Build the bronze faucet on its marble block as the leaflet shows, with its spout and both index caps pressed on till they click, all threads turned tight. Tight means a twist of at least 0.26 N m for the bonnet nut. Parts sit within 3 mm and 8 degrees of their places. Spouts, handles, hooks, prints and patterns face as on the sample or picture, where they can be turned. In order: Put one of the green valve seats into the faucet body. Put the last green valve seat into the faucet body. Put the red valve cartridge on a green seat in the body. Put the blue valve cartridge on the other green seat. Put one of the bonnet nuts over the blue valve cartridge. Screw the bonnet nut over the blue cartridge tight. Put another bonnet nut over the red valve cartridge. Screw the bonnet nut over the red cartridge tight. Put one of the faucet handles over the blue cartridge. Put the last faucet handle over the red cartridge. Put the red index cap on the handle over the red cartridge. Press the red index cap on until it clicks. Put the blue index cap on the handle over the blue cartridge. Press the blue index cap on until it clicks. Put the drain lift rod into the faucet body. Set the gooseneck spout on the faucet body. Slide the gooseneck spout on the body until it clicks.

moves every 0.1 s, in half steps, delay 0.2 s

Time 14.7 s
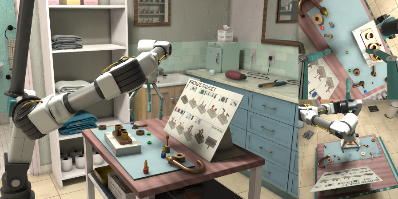C514 R497610606500600500419500559121t500433700i558534700m442534700e485551522

R508554509502500499500t500511500i490494500m510494500
R508554509t500512500i490494500m510494500
R506554508t500512500i490494500m510494500
R506554508t500512500i490494500m510494500
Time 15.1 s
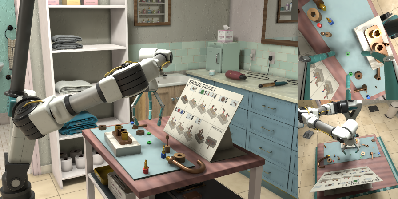C514 R499619607500600500419500559093t500448700i545526700m454527700e487555522

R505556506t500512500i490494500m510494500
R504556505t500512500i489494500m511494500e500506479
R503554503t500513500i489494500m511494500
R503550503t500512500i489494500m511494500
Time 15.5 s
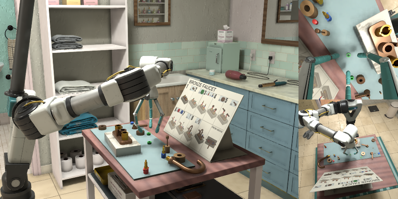C514 R499628608500600501419500559063t500463700i533519700m466519700e489559522

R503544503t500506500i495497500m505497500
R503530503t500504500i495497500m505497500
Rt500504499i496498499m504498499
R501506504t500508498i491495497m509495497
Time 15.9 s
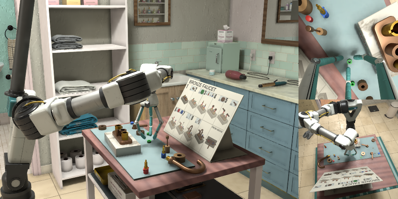C514 R500636608500600501419500559038t500476700i522513700m477513700e490561522

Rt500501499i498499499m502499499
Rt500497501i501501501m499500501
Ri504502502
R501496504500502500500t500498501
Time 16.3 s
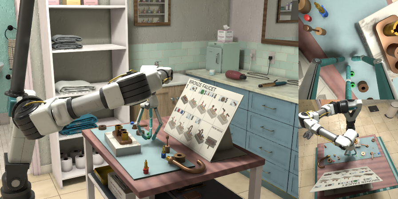C514 R500637608500600501419500559024t500482698i516509698m484510698e490562522

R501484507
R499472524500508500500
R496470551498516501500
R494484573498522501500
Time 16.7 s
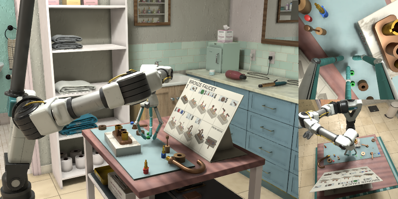C514 R500635609500600501420500560032t500477700i519511700m480511700e490562522

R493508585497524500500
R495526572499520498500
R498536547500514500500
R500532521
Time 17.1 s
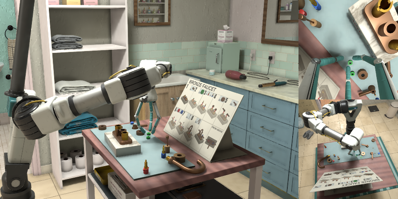C514 R498633620500600500428500569032t500477700i519511700m480511700e490559532

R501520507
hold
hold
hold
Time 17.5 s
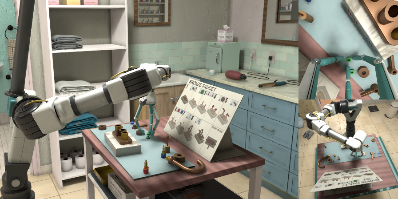C514 R498637624500600500431500572032t500477700i519511700m480511700e490561537

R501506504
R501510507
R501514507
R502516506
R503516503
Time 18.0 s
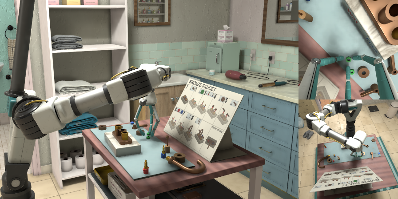C514 R498638624500600500431500572032t500477700i519511700m480511700e490561537

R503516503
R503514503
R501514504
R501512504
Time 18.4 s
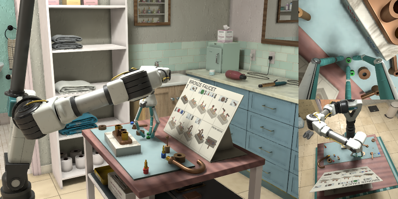C514 R498640624500600500431500572032t500477700i519511700m480511700e491563538

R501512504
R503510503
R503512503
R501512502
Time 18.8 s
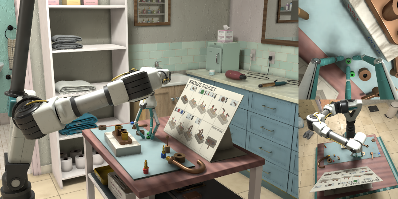C514 R498641624500600500431500572032t500477700i519511700m480511700e491563538

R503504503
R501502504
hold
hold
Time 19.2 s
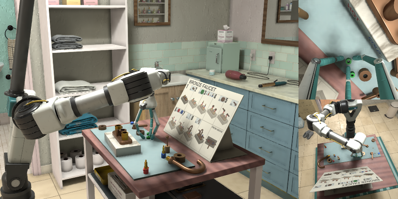C514 R498642624500600500431500572032t500477700i519511700m480511700e491564538

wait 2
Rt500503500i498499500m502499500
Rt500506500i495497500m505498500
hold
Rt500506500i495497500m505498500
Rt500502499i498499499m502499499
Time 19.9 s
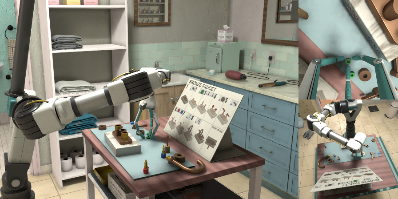C514 R498642624500600500431500572028t500480700i518510700m482510700e491564538

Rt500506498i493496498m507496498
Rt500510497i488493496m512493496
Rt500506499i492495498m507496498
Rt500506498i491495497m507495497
